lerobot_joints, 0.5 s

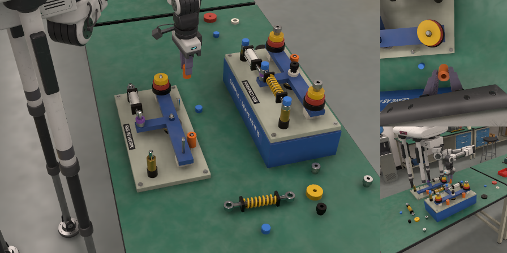R joints -42 96 81 137 79 92 91, 530 -146 907, 0 0 -100, 11 99 1, 25. Torso joints 588. Base. Camera -87 -1272 1837, 36 65 -67, 87 -49 -1
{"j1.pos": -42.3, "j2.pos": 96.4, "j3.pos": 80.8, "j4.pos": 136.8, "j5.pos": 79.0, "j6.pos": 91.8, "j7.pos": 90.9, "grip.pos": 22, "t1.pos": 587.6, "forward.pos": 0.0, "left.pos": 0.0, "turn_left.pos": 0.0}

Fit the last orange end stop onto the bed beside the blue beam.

{"j1.pos": -28.3, "j2.pos": 97.5, "j3.pos": 80.5, "j4.pos": 139.9, "j5.pos": 78.0, "j6.pos": 90.3, "j7.pos": 82.3, "grip.pos": 0, "t1.pos": 586.4, "forward.pos": -0.2, "left.pos": 0.0, "turn_left.pos": 0.0}
